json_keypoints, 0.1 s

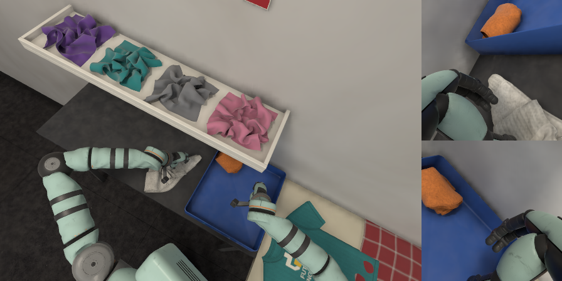R 561 -113 952, 0 0 -100, 100 0 0, 43, tips 12 11 105, 17 67 105, 3 67 105. L 564 208 847, 2 0 -100, -88 47 -2, 43, tips 13 -11 105, 18 -67 105, 3 -67 105. Base. Camera 267 23 1776, 45 11 -89, 46 -88 12
{"right": {"points": [561.3, -113.5, 1072.0, 529.7, -113.2, 952.0, 592.5, -113.3, 951.9], "thumb": [12.3, 11.4, 104.6], "index": [17.4, 66.6, 105.1], "middle": [3.2, 66.8, 105.3]}, "left": {"points": [562.1, 208.8, 966.5, 536.4, 222.9, 845.9, 592.5, 193.4, 847.1], "thumb": [12.6, -11.3, 104.5], "index": [17.7, -67.3, 105.4], "middle": [3.3, -67.3, 105.2]}, "base": [0.0, 0.0, 0.000]}

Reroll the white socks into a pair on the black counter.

{"right": {"points": [561.4, -113.5, 1072.0, 529.7, -113.2, 952.0, 592.6, -113.2, 951.9], "thumb": [12.4, 11.2, 104.6], "index": [17.4, 66.1, 105.1], "middle": [3.2, 66.1, 104.8]}, "left": {"points": [563.9, 207.1, 947.8, 536.9, 221.5, 827.4, 593.3, 191.8, 828.1], "thumb": [12.8, -10.9, 104.5], "index": [17.7, -67.7, 105.4], "middle": [3.3, -67.1, 105.2]}, "base": [0.0, -0.1, 0.000]}
